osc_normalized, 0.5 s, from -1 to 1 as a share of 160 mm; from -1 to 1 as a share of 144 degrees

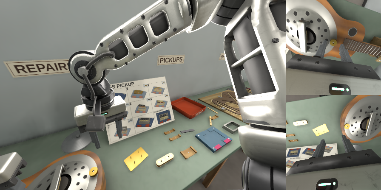R 338 -70 197, 0 0 -100, 2 100 0, 54. L 358 170 119, 0 0 -100, 11 99 0, 42. Base. Camera 117 -49 441, 75 -48 -45, -54 -84 0

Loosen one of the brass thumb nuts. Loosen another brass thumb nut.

[0.000, 0.364, -0.359, 0.002, 0.000, -0.388, 0.29, 0.000, 0.001, -0.006, 0.000, 0.000, 0.001, 0.29, 0.000, 0.000, 0.000]
